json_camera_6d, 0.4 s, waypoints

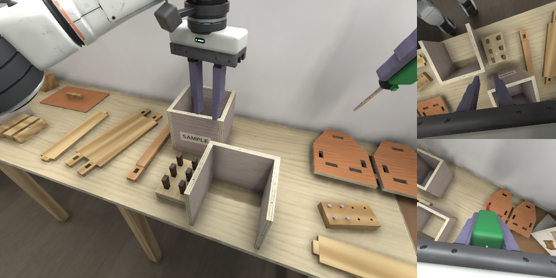R 330 -116 341, 0 41 91, 100 1 -1, 42. L -2 -64 443, 0 73 69, -88 -33 35, 34. Base. Head 0 43. Camera 496, 0 -73 -68
{"right": {"position": [0.330, -0.116, 0.341], "rotation": [0.007, -0.912, 0.410, 1.000, 0.005, -0.006], "gripper": 0.042}, "left": {"position": [-0.002, -0.064, 0.443], "rotation": [-0.482, 0.604, -0.635, -0.876, -0.330, 0.352], "gripper": 0.034}, "base": [0.000, 0.000, 0.000], "head": [0.001, 0.751]}

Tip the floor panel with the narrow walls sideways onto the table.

{"right": {"position": [0.329, -0.117, 0.341], "rotation": [0.007, -0.912, 0.409, 1.000, 0.005, -0.007], "gripper": 0.032}, "left": {"position": [-0.004, -0.064, 0.443], "rotation": [-0.481, 0.604, -0.635, -0.876, -0.329, 0.352], "gripper": 0.034}, "base": [0.000, 0.000, 0.129], "head": [0.003, 0.751]}
